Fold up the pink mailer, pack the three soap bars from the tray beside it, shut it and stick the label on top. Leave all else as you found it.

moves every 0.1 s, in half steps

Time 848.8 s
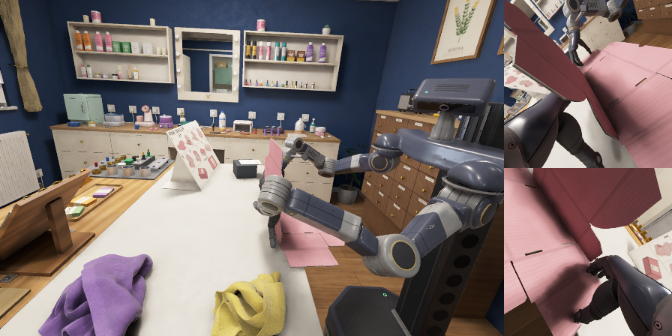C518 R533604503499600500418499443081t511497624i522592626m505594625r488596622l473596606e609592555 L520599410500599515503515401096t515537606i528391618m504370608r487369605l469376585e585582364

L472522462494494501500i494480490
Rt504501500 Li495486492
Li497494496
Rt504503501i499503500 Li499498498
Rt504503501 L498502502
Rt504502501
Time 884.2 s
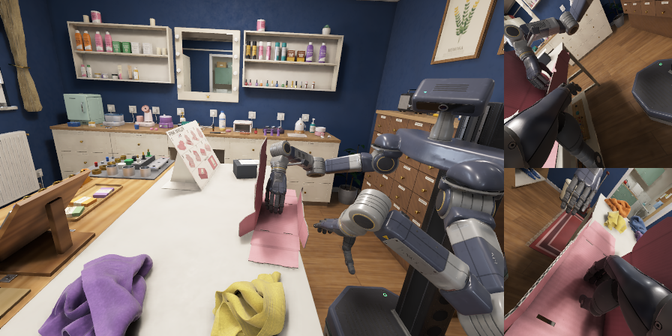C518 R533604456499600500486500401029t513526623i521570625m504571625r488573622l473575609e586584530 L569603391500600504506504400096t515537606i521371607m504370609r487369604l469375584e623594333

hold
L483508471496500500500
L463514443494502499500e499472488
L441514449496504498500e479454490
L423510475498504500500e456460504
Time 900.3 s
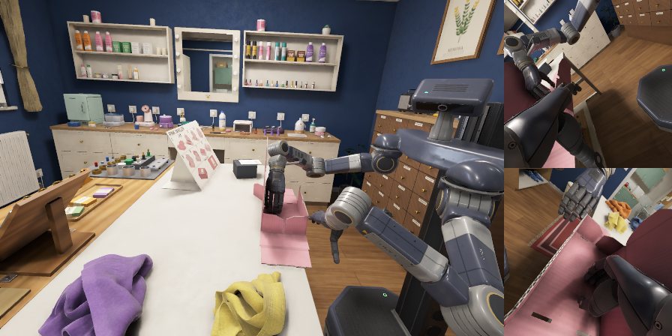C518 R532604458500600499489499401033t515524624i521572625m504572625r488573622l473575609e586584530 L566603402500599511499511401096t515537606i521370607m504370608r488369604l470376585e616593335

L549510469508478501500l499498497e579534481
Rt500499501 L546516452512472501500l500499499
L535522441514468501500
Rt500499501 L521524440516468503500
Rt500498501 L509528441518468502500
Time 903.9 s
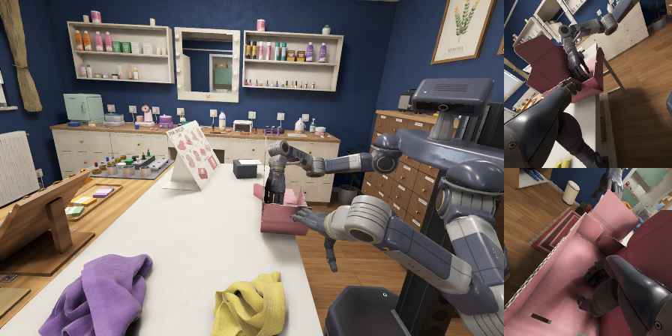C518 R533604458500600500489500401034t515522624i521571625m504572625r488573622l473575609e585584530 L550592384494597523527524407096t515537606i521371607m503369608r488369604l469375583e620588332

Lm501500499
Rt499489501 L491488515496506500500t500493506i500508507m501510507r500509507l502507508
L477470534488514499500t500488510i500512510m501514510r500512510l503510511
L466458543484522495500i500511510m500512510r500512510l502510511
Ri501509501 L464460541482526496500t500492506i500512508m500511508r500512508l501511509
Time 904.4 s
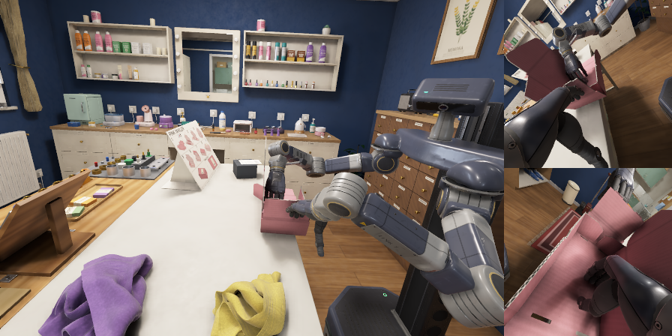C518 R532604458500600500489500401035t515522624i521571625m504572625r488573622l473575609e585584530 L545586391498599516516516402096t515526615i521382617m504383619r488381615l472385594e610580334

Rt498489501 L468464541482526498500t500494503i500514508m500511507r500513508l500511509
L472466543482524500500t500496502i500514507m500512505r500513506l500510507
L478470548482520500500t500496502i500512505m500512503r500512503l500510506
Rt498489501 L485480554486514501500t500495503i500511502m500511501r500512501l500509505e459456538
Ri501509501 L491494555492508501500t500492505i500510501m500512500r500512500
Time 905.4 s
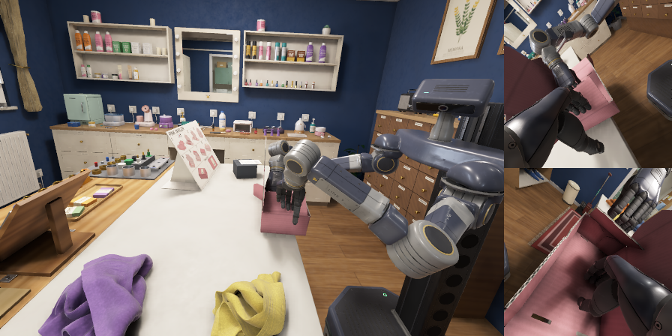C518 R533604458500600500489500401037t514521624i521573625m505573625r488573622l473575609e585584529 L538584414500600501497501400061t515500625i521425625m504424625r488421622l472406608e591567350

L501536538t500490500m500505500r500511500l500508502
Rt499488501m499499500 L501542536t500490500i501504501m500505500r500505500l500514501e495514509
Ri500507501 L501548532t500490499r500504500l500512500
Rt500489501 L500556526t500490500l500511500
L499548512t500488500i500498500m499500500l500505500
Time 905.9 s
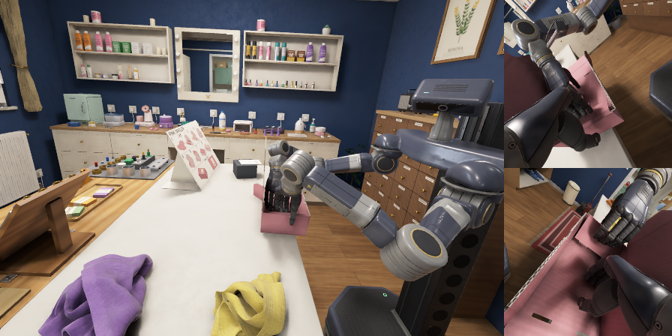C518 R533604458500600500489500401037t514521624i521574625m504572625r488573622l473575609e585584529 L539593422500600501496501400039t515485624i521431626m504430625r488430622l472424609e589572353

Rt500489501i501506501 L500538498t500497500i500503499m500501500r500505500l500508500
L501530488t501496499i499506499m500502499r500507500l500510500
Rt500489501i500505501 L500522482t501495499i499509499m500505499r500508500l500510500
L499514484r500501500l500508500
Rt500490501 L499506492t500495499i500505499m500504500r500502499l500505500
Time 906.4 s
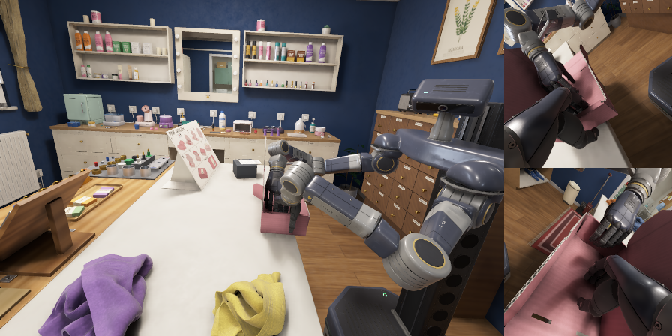C518 R533604458500600500489500401037t514521625i521573625m504572625r488573622l473575609e585584529 L539599420500600501497501400027t516477624i521437625m504434624r488436622l472436609e591576351

Lt499499501i501494501m500497501r500495500l500493500
Rt501490501i500505501 Lt499500501i501493500m500496501r500494500l499492500
Ri500504501 Li500492500m500495501r500493500l500491500
L500502500t500494500i499500500m500499500r500505500l500506500
Rt501491501 L500504502i500499500r500505500l501506500
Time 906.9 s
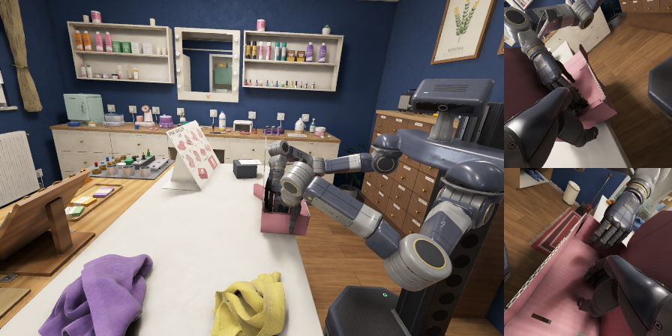C518 R533604458500600500489500401037t515520625i521573626m504572625r488573622l473575609e585584529 L539599419500600501497501400029t515473624i521430625m504430625r488431622l472433610e591576351

L498502502t500494500m500501500r500501500
Ri500504501 L498498502t500495500r500498499l500507500
L500494500t500496500i500499500l500502500
L500492500t500496500r500499500l500501499
Rt502492500 L500492500500500500500t500496500
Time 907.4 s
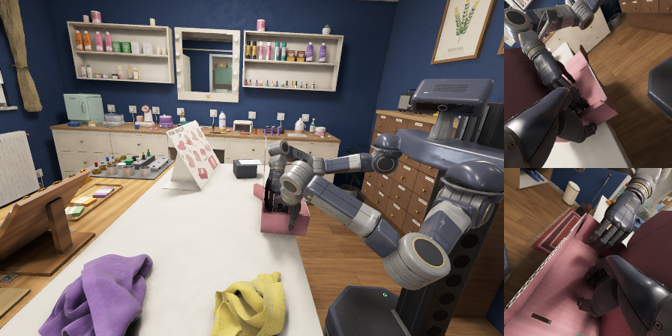C518 R533604458500600500489500401037t515520625i521573626m504572625r488573622l473575609e585584529 L538599419500600500496500400023t515467625i521429625m504430626r488430621l472435609e591576352

Lt500496500
Lt500494498i500503500m500503499r500501500l500498500
Ri500503500 Lt502480492i500511498m500508498r500503499
Rt501497501 Lt504468484i499517495m500511496r500505499l500499500
Lt504467483i499517495m501511496r500505499l500501500
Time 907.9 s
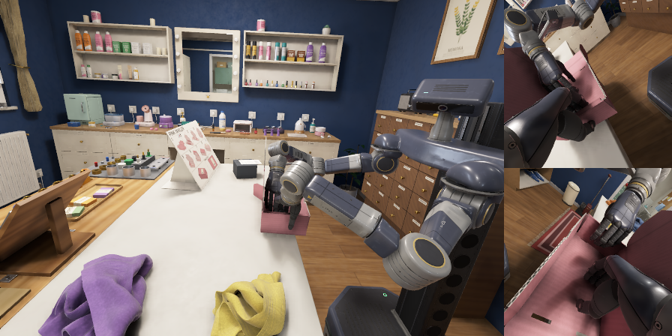C518 R533604458500600500489500401041t516517625i521573625m504572625r488573622l473575609e585584530 L538599418500600500497500400007t516459622i521437624m504436624r488433621l472433609e591576351

Rt500499501 Lt504469484i499514496m501509497l500502500
Rt500501500 Lt504474486r500503499
Lt504473486i500512496m500507498r500503500l500502500
Rt500502500 L501490510t504472485i500513496m500507498l500502500
Rt500503500 L501486508t504471484
Rt500504500 L501484508t504470484i499513495m500508497r500503499l500502500
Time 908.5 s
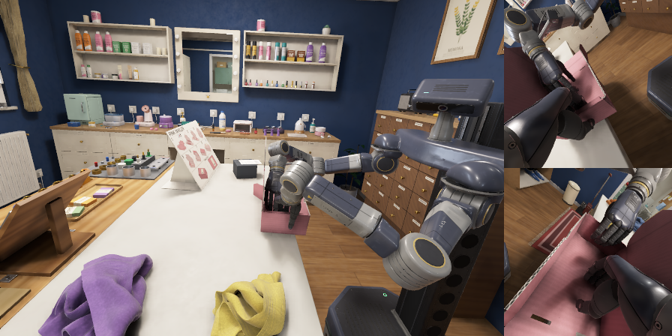C518 R533604458500600500489500401041t515517625i521572625m504572625r488573622l473575609e585584530 L538598418500600500497500400004t516457622i521439624m504438624r487436621l472436609e591576351

Rt500505500 L501484508i499514495r500504499
Rt500506500m501501500 L501486508l500502500
L501488508l501503499
Rt500507499
Rt500508499
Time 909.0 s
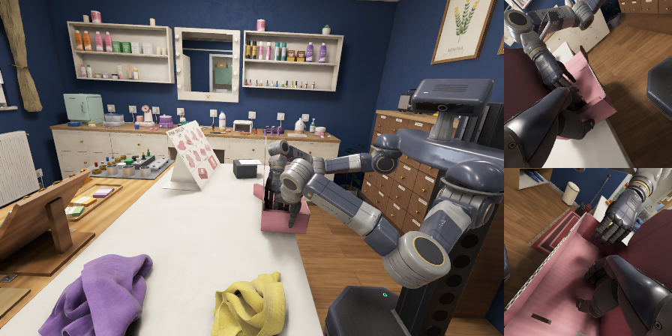C518 R533604458500600499489499401040t515518625i521573625m505573625r488573622l473575609e586584530 L538597419501600500496500400004t516458623i521439624m504438624r487437621l473437609e591575352

Rm500500501
Rt500507500 Lt503472486i500511496m500507498l500501500
Ri499502502 L501498506t502477490i500508497m500505499
Rt500507499m499500501 L501506506t501481492i500506498m500504499r501502499
L501510506t501483493i500505498m500503499e502502498
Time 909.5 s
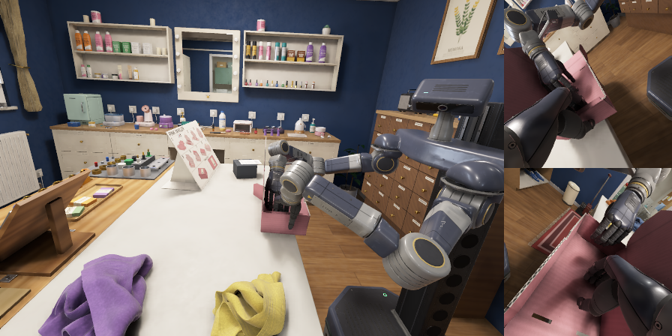C518 R533604458500600500489500401034t515523625i521572626m504573626r488573622l473575609e586584530 L538598419500600500496500400005t515458624i521439624m504438625r488438621l472437609e591576352

L501512506t501485494i500504499m500502499
Rt499500500 L501520506t501486494i500503499r500501500
Rt500496500i500503500m500500499 L501526506t500488495i500502499
L500528504m500501499
Rt500495501 L500522504t501489496i500501500m500501500
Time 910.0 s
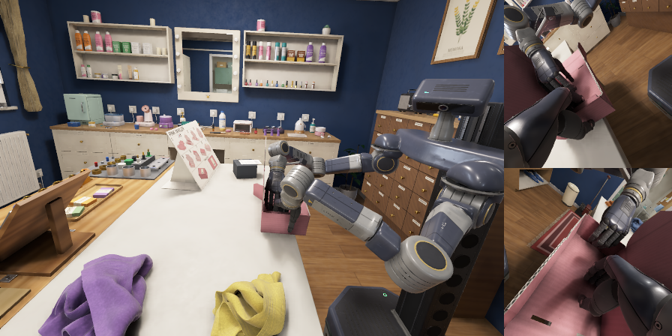C518 R533604458500600499489499401031t515526623i521571625m504572625r488573622l473575609e586584530 L538601419500600501497501400005t514459623i521439624m504438624r488438621l473437609e592577351

Rt500494501i500504500 L501518506
Rt500493501 L501516506
L501512506t502490496
Rt499492501i501504501 L501510506
Rt499491502m500501501
Rt499490502 Lt502490497
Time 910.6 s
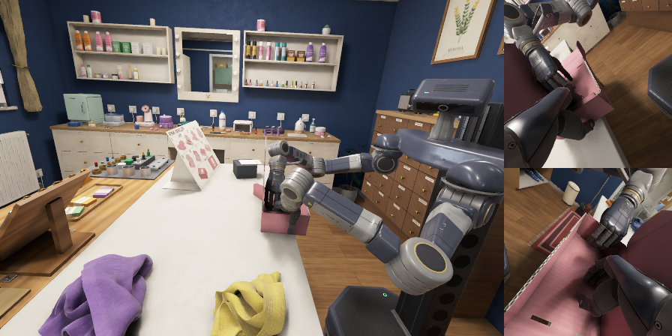C518 R533604458500600500489500401031t516525624i521572625m504572625r488573622l473575609e585584530 L538603419500600500496500400006t515459623i521438624m504438625r488437621l473437609e592578351

Lt502492498m500501500l499500500
Rt499489502 L501506510t500497499i500501500r500501500l499500500
Rt499488502m500501501 L501502514t500501500i500499500m500499500r500499500l500499500
Rt499487502i500505502 L501494514t500502499i500497500m500497500r500497500l501498500
Rt498486502 L501486510t500501499i500496500m500496500r500495500l501496500
Rt498486501 L501486508500500500500t500501499i500495500m500495500r500495500l500495500
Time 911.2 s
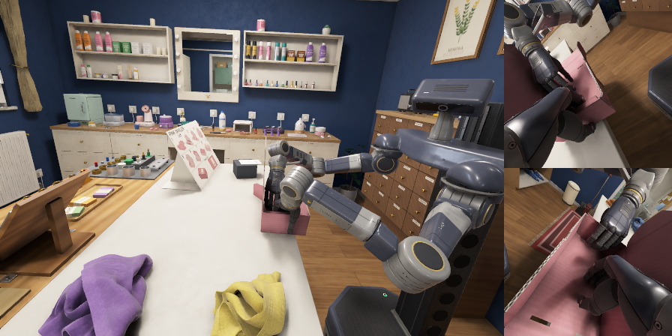C518 R533604457500600500489500401033t516524625i521571626m504572626r488573622l473575609e585584529 L538602420500600500497500400015t514465624i521436624m504435625r488435621l473435609e591578352

Rt498486501i500506501m500502500 Lt501512500i500490501m500491500r500491500l500490500
Rt498487500 Lt501515500i500492501m500494500r500494500
Ri500506500 Lt501514500i500496501l500494500
Rm500499500 Lt500505500
L500494500r500500501
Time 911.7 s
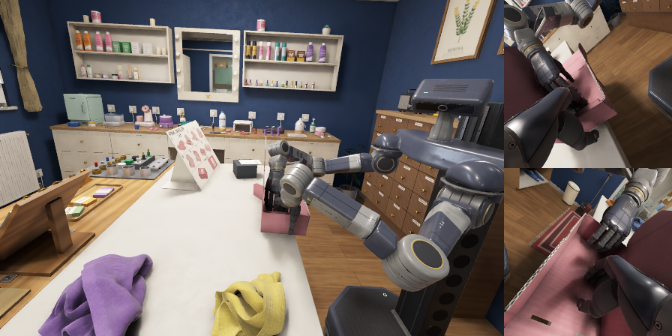C518 R533604458500600500489500401039t515518624i521572625m504574625r488573622l473575609e585584530 L539601421500600500497500400038t515481624i521428626m503428625r488427621l473425609e591577352

Rt499492501 L500458498t500498500e494472501
Rt499493501i500506501 L497420494e490452503
Rt499494501 L493408487502500500500e487444507
L486420477506498499500
Rt499495500 L479448452518494500500
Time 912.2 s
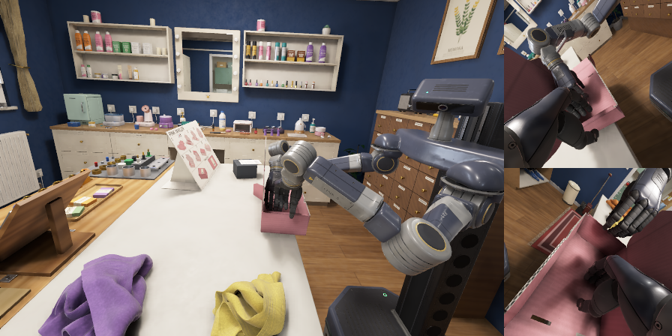C518 R533604458500600500489500401039t515519625i521573626m504573626r488573622l473575609e585583529 L537583417500600503497503400036t515479624i521428626m504428625r488427622l473425609e589567352

Rm500498499 L475476428528490501500
Rt499495500 L474494418534488501500
L477498426534490501500e528534473
Rt499497500 L476498438534490501500e520528482
Rt500497501m500501501 L474498452534488501500e515528491
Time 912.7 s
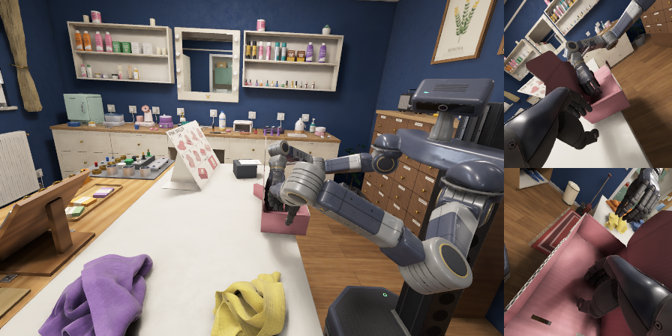C518 R533604458500600500489500401038t515519624i521573625m504572625r488573622l473575609e586584530 L530579399497595533506533406036t515479624i521428626m504428625r488427622l473425609e596574345

Rt500498501 L471500469532488503500
Ri501504500 L468500483532490503500
L465500491533490505500
Rt500498501 L461500496533488507500
L460502498535488507500
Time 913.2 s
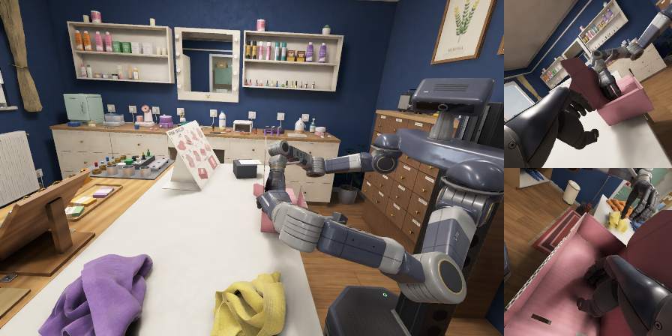C518 R533604458500600501489501401039t515520625i522574625m504573625r488573622l473575609e585583530 L521578395489579560514561422036t515479624i521428626m504428625r488427622l473425609e596583347

Ri500502501 L456502500533490507500
Rt499499500 L449502513525492506500
Ri500501501 L449500533518494504500
L475500551e488508521
Rt500501500 L503500560502498500500e506524503
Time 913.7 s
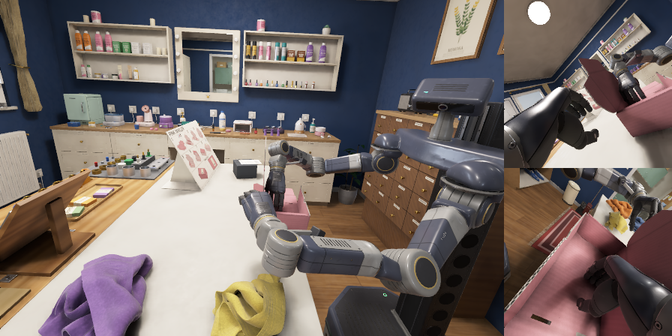C518 R533604458500600500489500401039t515519625i522574626m504572625r488573622l473575609e585583530 L509578401482564574515577438036t515479624i521428626m504428625r488427622l473425609e592586355

Ri499500501 L526498544500504500500
L538498523500510500500
Rt500501500i499500500 L539496514500514500500
Rt500502500 L536492519500518500500
Ri499500500 L531492527500522500500i500499499
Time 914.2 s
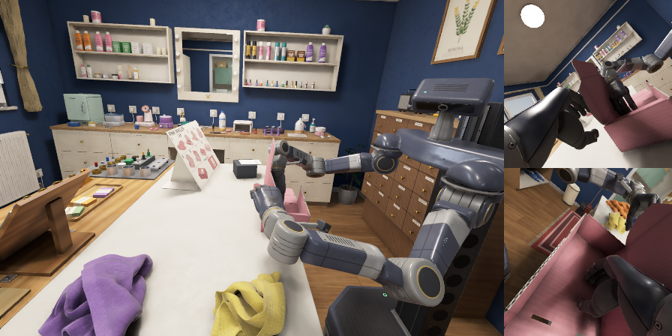C518 R533604458500600500489500401039t514519625i521574626m504573626r488573622l473575609e586584530 L518577408489564576510577437035t515479624i521430625m504428625r488427622l473425609e594590354

Rt500503500i500499500 L527492536500524500500i500497500
L520494542500524500500
Rt501504500 L514496539500520500500i501492501
Ri500498500 L504498502500502500500i501491501
L496502460500484500500i501492501m501498501e520508472
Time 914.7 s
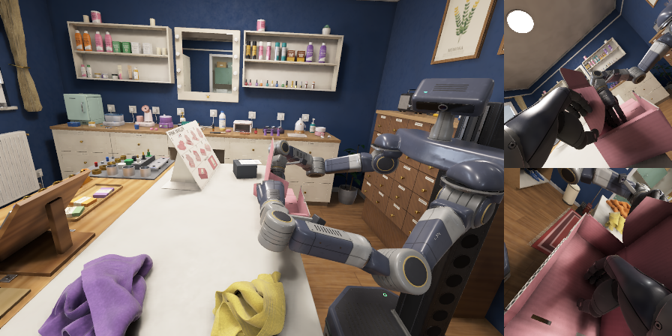C518 R533604458500600500489500401039t515519625i521574626m504573625r488573622l473575609e585584530 L523576414500564577500577436035t515479624i521429625m503429625r488427622l473425609e591588358

Rt501505500 L492506436500482500500i501494501e525504466
Rt501505499m500499499 L492506436498486500500e516496474
Ri499497500 L495504462i500501500e507494487
Ri499496500 L499502488500498500500i499504500
Rt501506499
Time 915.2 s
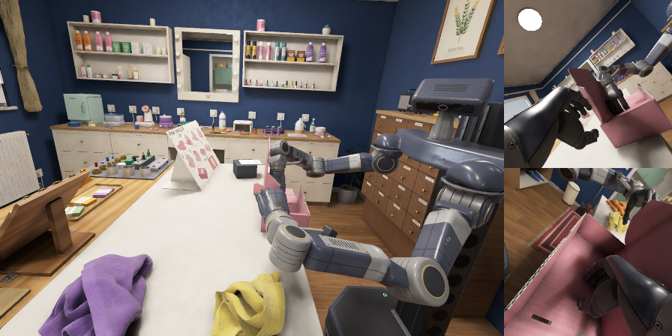C518 R533604458500600500489500401038t515520624i521574626m504572625r488573622l473575609e586584530 L521577402492564576507577436038t515479624i521425625m504428625r488427622l473425609e595589352

Rm500501501 Li500503500
Ri500495500 L504500502498500500500
Rt501506499i500495499 L536500497486496499500
Rt501505500 L570502494476490496500
Ri499495499 L580502495471486495500
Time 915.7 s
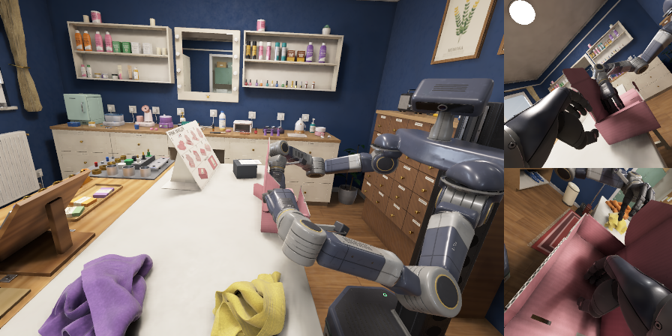C518 R533604458500600499489499401037t515521624i521573625m504573625r488573622l473575609e586584530 L528577401490571569510570429036t515479624i521428625m504428625r488427622l473425609e601592347

Rt500505500 L574502499469484495500e558508453
Rm500499500 L555500503467484493500
Ri500499500 L537498507469486491500
L523496514469486491500
Ri500500501 L516496521469484489500
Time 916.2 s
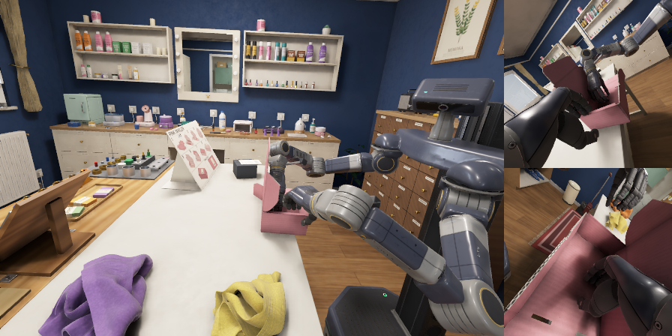C518 R533604458500600501489501401035t515522624i521570625m504573625r488573622l473575609e585583530 L542578401487589544526546415036t515479624i521428625m504428625r488427622l473425609e611589337

Rm500498500 L513496529471484489500
R500522504i500501500 L511496533471486489500e487442489
R505508506i500502500 L512496539471484487500
R509492507t500504500 L510496543471482487500
R519484532i501502501m500501500e513498527 L510496547473482486500
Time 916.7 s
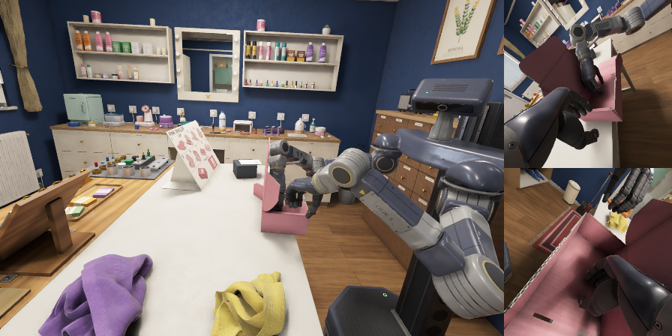C518 R533604459501600501489501401031t515525624i520571625m504571625r488573622l473575609e586583530 L545578409494599515543517411036t515479624i521428625m504428625r488427622l473425609e606573336

R528480566t500497500e525498550 L513494551475480488500
R526488590t500496500 L511494557481474492500
R521494595t500496500 L507496560487468493500
R513498593500502500500 L501502556494466497500e473456529
R506500592 L497506551498464498500e478464524
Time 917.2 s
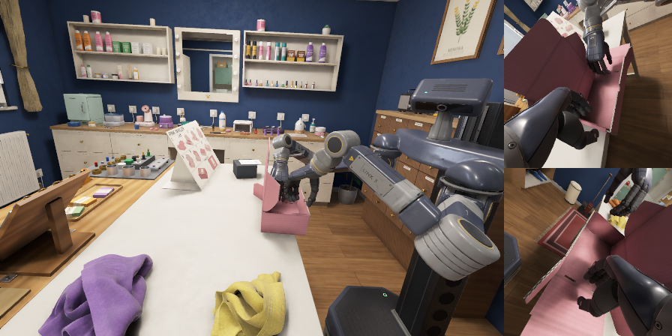C518 R538601478500600501488501401036t515522624i521573626m504572625r488573622l473575609e594585544 L547577422501600499563499422036t515479624i521428625m504428625r488427622l473425609e598558342

R504500592500506500500 L494510549500464500500e480468524
R502500592500510500500 L490512549502464502500
R499500595500512500500 L486518549502464502500
R494500593500516498500e529492531 L482524550500464500500
R490500591500518498500 L477540550500464500500
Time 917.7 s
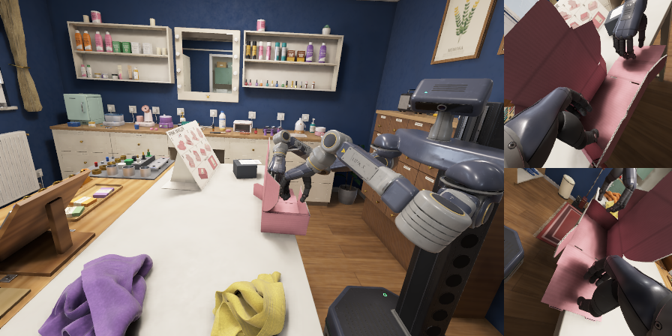C518 R538601506500600500478500402036t515521624i521573626m504573625r488573622l473575609e604586554 L543582436501600499587499451036t515479624i521428625m504428625r488427622l473425609e591550352

R488500589500518500500 L469556551500464502500
R493500559500512500500 L472574543500466502500e467514551
R498500522 L479584530500472500500e474520543
L489570515500482500500
L498544504
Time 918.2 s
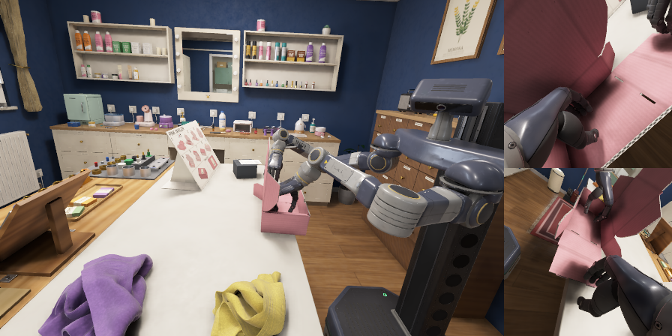C518 R536601519501600499470499405036t515521624i521573626m504573625r488573622l473575609e607585557 L536601447502600499597498476036t515479624i521428625m504428625r488427622l473425609e583554364

L502528498
L502524498
L504518498
L504516498500500498500
hold
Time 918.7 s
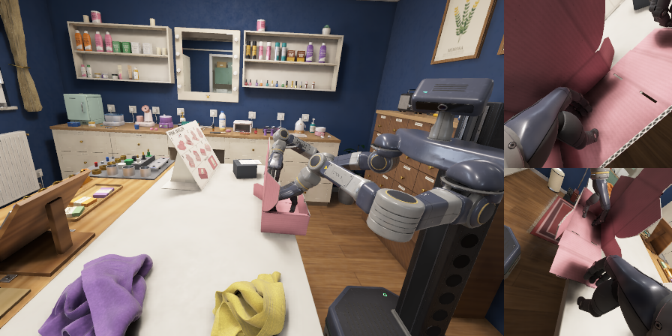C518 R537601519500600500470500405036t515521624i521573626m504573625r488573622l473575609e607585557 L536604447500600500597500476035t515478624i521428625m504428625r488427622l473425609e583556364

R500500500 Lt500500501
Li500498501
Lm499498501
hold
R498498498 Lm499498500
Li500497500
Lm500498500
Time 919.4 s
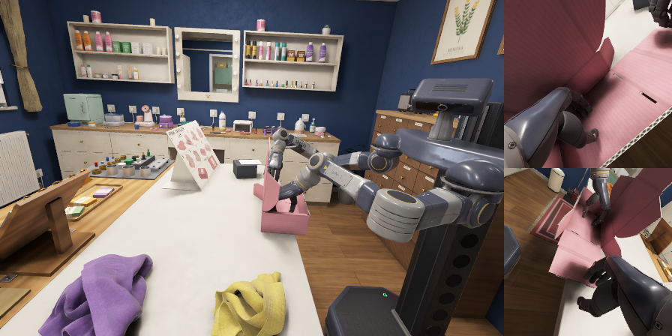C518 R536601519500600500470500405036t515521624i521573626m504573625r488573622l473575609e607585557 L536604447500600500597500476036t515478624i521428625m503427625r488427622l473425609e583556364

Lt501501500
hold
Rt500499500i500501499
Rt500489502i500514499m500507501r500502500 Li500497501
Rt498470499i500532495m500520499r500516500l499508500 Lm501500501
Rt499456491i500548486m500544491r500532497l497525494
Rt500455482i500542483m500549484r500548486l497538486
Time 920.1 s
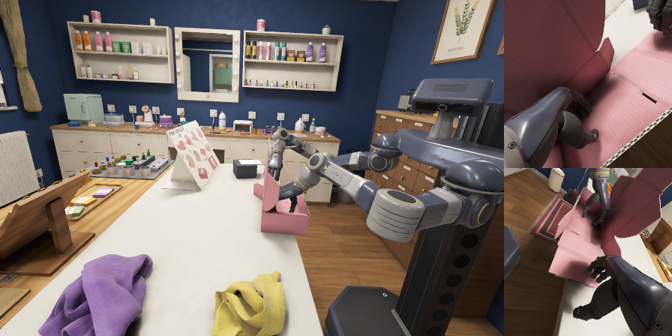C518 R536601519500600500470500405090t514494624i521604621m504594624r487589622l471585609e607585557 L536604447500600500597500476036t515479624i521429625m504427625r488427622l473425609e583556364

Rt500470483m500535485r500537486l498538477 Li500496501
Rt501486490i500510493r500526486l501521485
Rt501493494m500505496l501510491
Rt501498497m500502498l500506494 Lt501501501i500495501
R488500501504500500500l499504495
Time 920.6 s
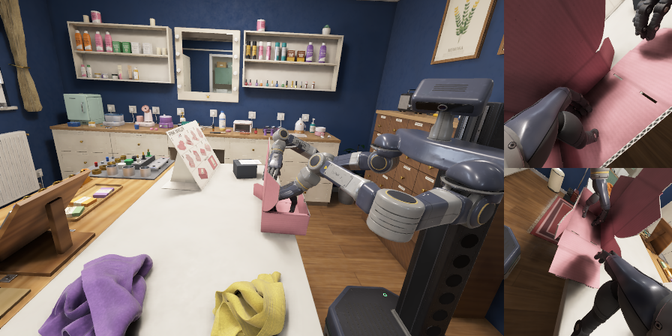C518 R536601519500600500470500405096t515464608i521629607m504630609r487630605l470622587e607585557 L536604447500600500597500476036t515479624i521429625m504427625r488427622l473425609e583556364

R453500508510502497500
R425502509512504497500
R418502506512506497500
R424504501510504497500
R433506496506504499500
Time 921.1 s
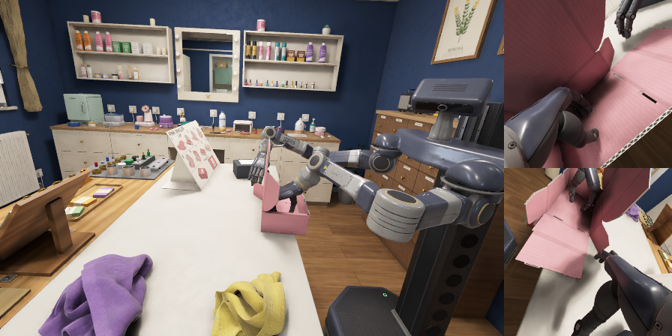C518 R519602521504600508467509406096t515464606i521630607m504630608r487631605l469625583e593574547 L536604447500600500597500476035t515478625i521429626m504427625r488427622l473425609e583556364

R446506485 Li500494500
R469506469e479484470
R488504457502500502500e493496487 Lt502502500
R496504454
R508502461500498500500 Li500498501
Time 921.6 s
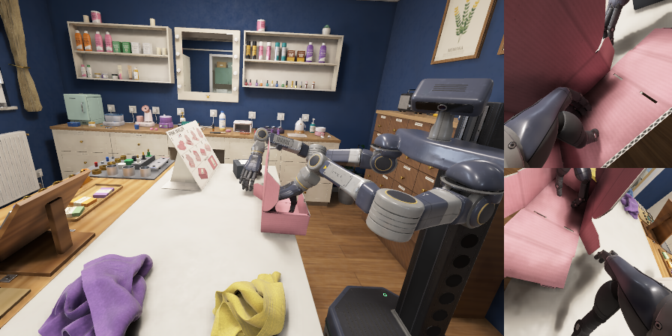C518 R511603514504599510466510407096t515464606i521630607m504630608r487631605l469625583e588570539 L536604447500600500597500476037t515479625i521425625m504428625r488427622l473425609e583556364

R542502480498492500500 Li500499501m499500501
R572504495496488502500
R582506500492488503500 Lt501501500m499500500
R580508493490486501500 Li500499500
R572510479488486501500e543546528 Lm500499500
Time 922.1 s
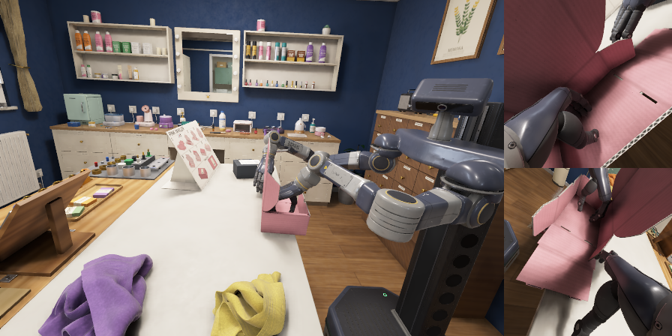C518 R528605510501600505475505403096t515464606i521630607m504630608r487631605l469625583e598582549 L536604447500600500597500476037t515479624i521426626m504428625r488427622l473425609e583556364

R559510462488486501500e530538515 Li501500500
R537506442492484501500e505526493
R514504428498486500500i501501499e482508478 Li500499500
R495504428500490498500e471496471 Lt501496500i500502500m500501500
R484506439 Lt501491499i500505500m500502500
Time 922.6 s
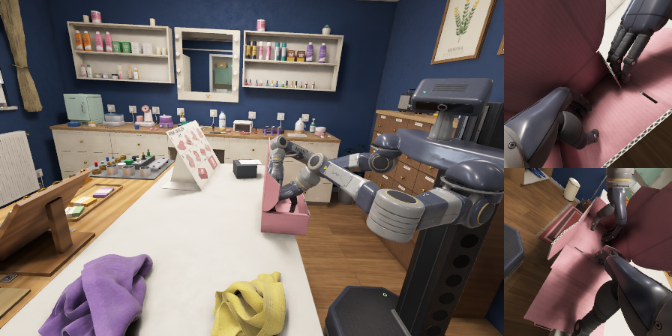C518 R536607495500600500486500401096t515464606i521630607m504630608r487631605l470624584e599588548 L536604447500600500597500477037t515479624i521425625m504428625r488427622l473425609e583556364

R478504452500498500500l500500499 Lt501486497i500508499m500503499
R479502468l500501499 Lt501487498
R489500485 Lt499506501i500501500m500498500
R501500506
R517500535l498503496 Li501501501
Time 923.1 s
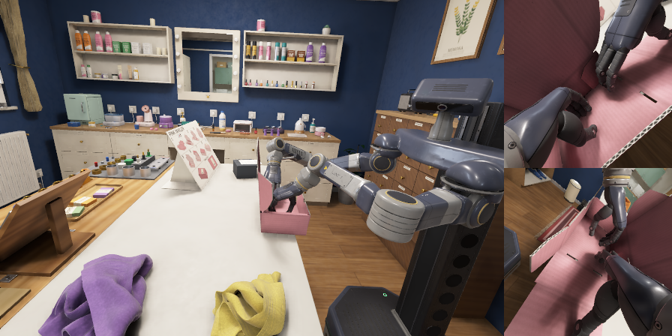C518 R532607488500600500488500401096t515464606i521630606m504630608r487631605l470623585e595587544 L535604447499600501597501477029t515471623i520426625m504429625r488427622l473425609e583556364

R530498560l499503496 Lt499509502
R528494570500506500500l499502497 Lt499509501i501502500
R529490572500510500500l500501499e538502539 Lt499509501
R543488572500512498500e550506544 Lt499509501
R561488569500512498500e560516543 Lt499510501i500502500
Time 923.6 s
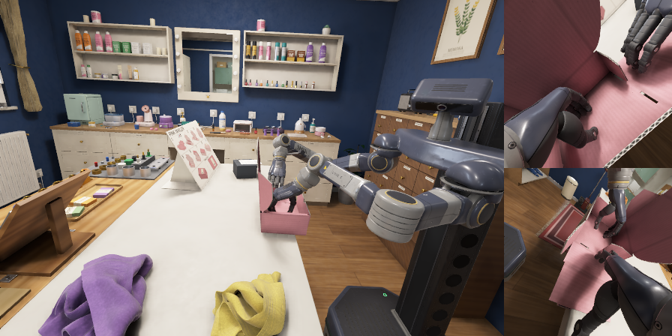C518 R541605506500600500482500402096t515464606i521630606m504630608r487631605l469625583e606589554 L535604447499600501597501477033t515475624i521427625m504428625r488427622l473425609e583556364

R576490561500512500500e568524538 Lt499510501
R585492550500512500500e573528533 Lt499511501
R592496538500510498500e584516536
R593500526502508498500e585510534 Li501503500
R591500512502506498500e587500532 Lt500508501
